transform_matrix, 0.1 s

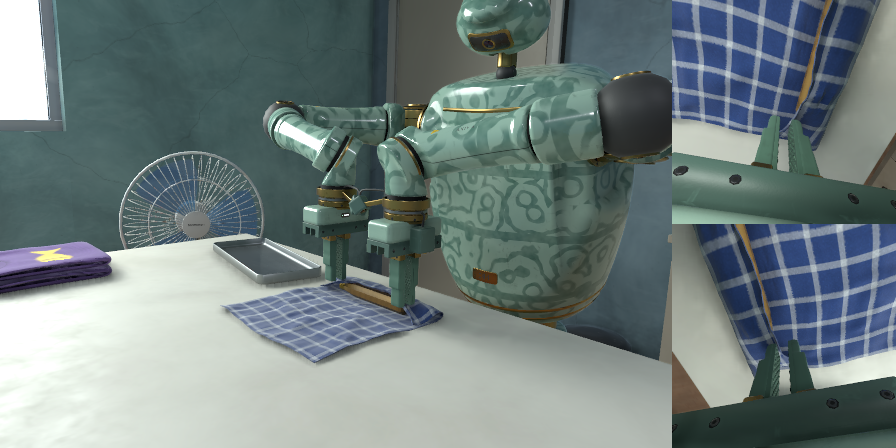R 473 -85 38, 0 -1 -100, 100 1 0, 12. L 474 83 39, 0 0 -100, -100 -2 0, 12. Base. Camera 1022 625 288, -60 -78 -18, -79 61 1
right matrix: -0.013 1.000 0.001 0.473 1.000 0.013 -0.006 -0.085 -0.006 0.000 -1.000 0.038; gripper: 0.012
left matrix: 0.017 -1.000 -0.004 0.474 -1.000 -0.017 -0.005 0.083 0.005 0.004 -1.000 0.039; gripper: 0.012
base: 0.000 0.000 0.000

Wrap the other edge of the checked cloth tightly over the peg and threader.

right matrix: -0.013 1.000 0.002 0.495 1.000 0.013 -0.006 -0.085 -0.006 0.002 -1.000 0.039
left matrix: 0.017 -1.000 -0.003 0.495 -1.000 -0.017 -0.005 0.084 0.005 0.003 -1.000 0.039
